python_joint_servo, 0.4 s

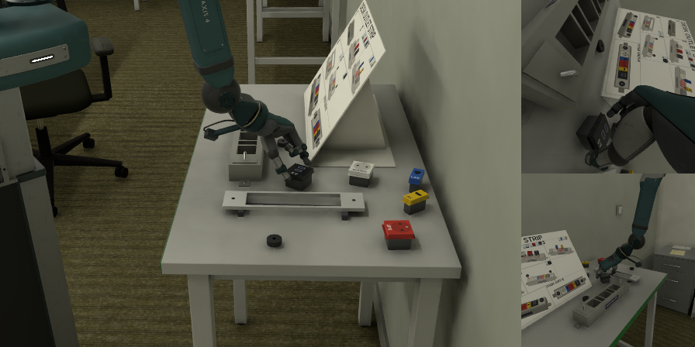R joints -74 72 97 -37 -47, 236 559 890, 51 18 -84, -34 94 0, 44, tips 15 7 125, 15 87 126, 6 43 74. Torso joints 865. Base. Camera 1156 -211 1536, -71 52 -48, 60 80 -2
arm.servo_j([-1.290, 1.263, 1.696, -0.653, -0.827])
arm.gripper.move(0.044)
arm.move_thumb(0.015, 0.007, 0.125)
arm.move_index(0.015, 0.087, 0.126)
arm.move_middle(0.006, 0.043, 0.074)
torso.move(0.865)
base.move(0.000, 0.000, 0.000)

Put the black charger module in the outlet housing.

arm.servo_j([-1.289, 1.270, 1.692, -0.655, -0.826])
arm.gripper.move(0.043)
arm.move_thumb(0.015, 0.008, 0.125)
arm.move_index(0.015, 0.085, 0.126)
arm.move_middle(0.006, 0.044, 0.074)
